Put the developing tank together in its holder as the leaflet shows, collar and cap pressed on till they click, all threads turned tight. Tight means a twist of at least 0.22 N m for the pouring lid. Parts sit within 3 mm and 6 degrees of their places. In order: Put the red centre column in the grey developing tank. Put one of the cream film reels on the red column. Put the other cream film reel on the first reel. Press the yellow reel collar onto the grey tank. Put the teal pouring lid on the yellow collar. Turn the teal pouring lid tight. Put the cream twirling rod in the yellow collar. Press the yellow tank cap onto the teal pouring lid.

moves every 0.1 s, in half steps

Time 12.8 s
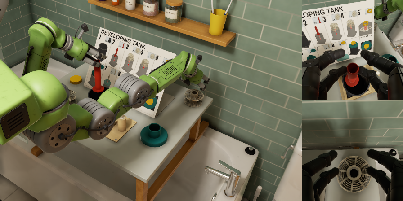C539 R562718560535576554584500446053t518466647i518534646m482534646r482466646e489663468 L455666522560564548562500422026t518521646i518479647m482483648r482518648e385694476

L513510474498502501500
L501502495
hold
hold
L496498498
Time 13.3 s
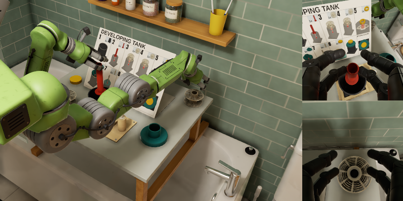C539 R562718561534577554584500446053t518466647i518534646m482534646r482466646e489663468 L457668519560565547561500421026t518521646i518479647m482483648r482518648e385695474

hold
R493496495
hold
R493496495
hold
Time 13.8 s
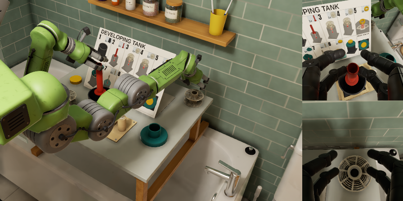C539 R561718560534577554584500446053t518466647i518534646m482534646r482466646e489664468 L457668519560565547561500421026t518521646i518479647m482483648r482518648e385695474

hold
R496498498
R498506497
R499522494 L498502497502500499500
R499536491 L498514497
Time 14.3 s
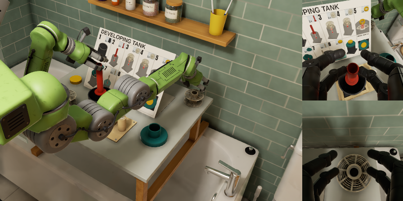C539 R561721559534577554584500446053t518466647i518534646m482534646r482466646e489665467 L457668519561564547561500421026t518521646i518479647m482483648r482518648e385695474

R499540491 L496534498
R499530494 L497552499
R496514498 L497566499
L497570499
L497572499
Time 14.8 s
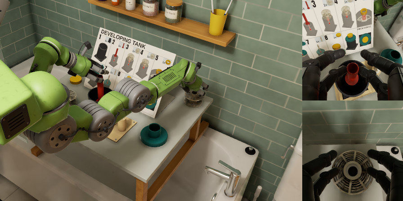C539 R562727559534577554584500446053t518466647i518534646m482534646r482466646e489668467 L457682519560564547561500421026t518521646i518479647m482483648r482518648e379705471

L497572499
L497568499
L497558499
R496498498 L497544499
L496534498
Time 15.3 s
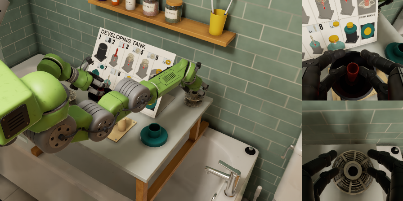C539 R562727559534577554584500446053t518466647i518534646m482534646r482466646e489668467 L457698519560564547561500421026t518521646i518479647m482483648r482518648e371714468

L496528498
Re501496502 L497522499e495516499
hold
hold
hold
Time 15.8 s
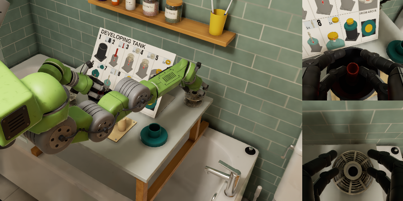C539 R562727559534577554584500446053t518466647i518534646m482534646r482466646e489667467 L457703519560564547561500421026t518521646i518479647m482483648r482518648e369717467

hold
hold
hold
L499500498
L500500500
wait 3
Rt500508500i500492500m500489501r500511501
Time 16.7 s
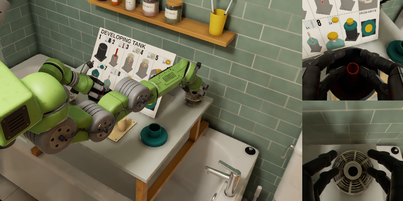C539 R562727559534577554584500446052t518466647i518534646m482534646r482466646e489667467 L457703519560564547561500421026t518521646i518479647m482483648r482518648e369717467

Rm500491502r500509502
Rm500491501r500509501
Rm500489500r500511500
Rm500489500r500512499
Rm500489499r500512499
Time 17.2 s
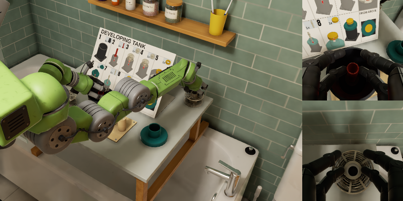C539 R562726559534577554584500446037t518473647i518527646m482523649r482477649e489667467 L457703519560564547561500421026t518521646i518479647m482483648r482518648e369717467

Rm500486498r500514498 L497500499
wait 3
Lm500506498r500494498
Lm500501500r500499500
Lt500501500i500499500m500499500r500501500
Lt500502500i500498500m500498500r500502500
Lt500503500i500497500m500498500r500502500
Lt500504500i500496500m500497500r500503500
Lt500505500i500495500m500492499r500508499
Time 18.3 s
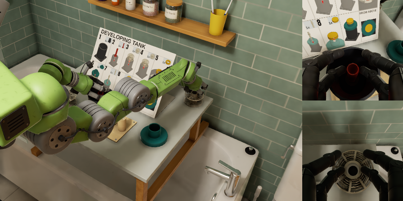C539 R562726559534577554584500446037t518473647i518527646m482523650r482477650e489667467 L457703519560564547561500421032t518524647i518476647m482479648r482522649e369717467

Lt500503500i500497500r500506499
Lt500501500m500495499r500504499
Lt500499500m500499499r500501499
L499492498r500500499
L497482499
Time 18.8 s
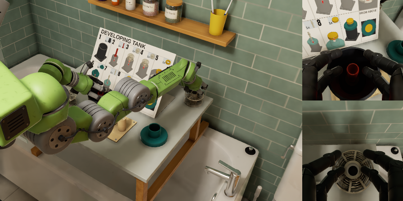C539 R562726559534577554584500446037t518473647i518527646m482523650r482477650e489667467 L457703519560564547561500421037t518527647i518473647m482473647r482527647e369717467

L497474499
L497472499
L499478498
hold
hold
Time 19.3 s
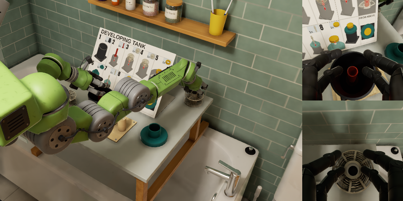C539 R562726559534577554584500446037t518473647i518527646m482523650r482477650e489667467 L457697519560564547561500421037t518526647i518473647m482474647r482527647e372714468

hold
R496498498 L498496501
R496488498e500490500 L498486501e501488502
R496474498e500476500 L497474499e501474502
R496456498e500462500 L496460498e501462502
R495446496e500454500 L496450498e505456504
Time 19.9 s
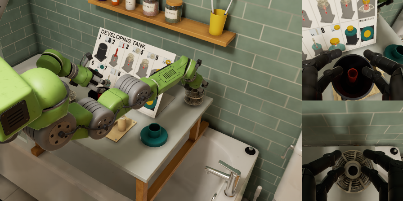C539 R562722559534577554584500446037t518473647i518527646m482523650r482477650e489663467 L457693520560564547561500421037t518526647i518473647m482474647r482527647e372710468

R496442498e501450502 L496444498e506452503
R496446498e501452502 L497448499e504452502
R496448498e501450502 L499452498e502452503
R496452498e501452502 L499454498e501454502
R496454498e501454502 L497456499e501456502
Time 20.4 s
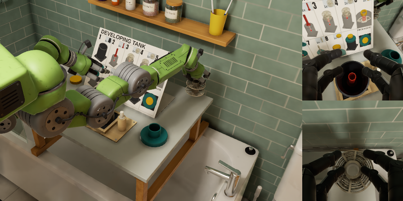C539 R562709559534577554584500446037t518473647i518527646m482523650r482477650e489651467 L457679519560564547561500421037t518526647i518473647m482474647r482527647e373697469

R496454498e501456502 L497456499e499458503
R495452496e501454502 L497454499e501456502
R496450498e501452502 L496454498e501454502
R496454498e501454502 L496456498e499456503
R496456498e501456502 L497456499e501458502
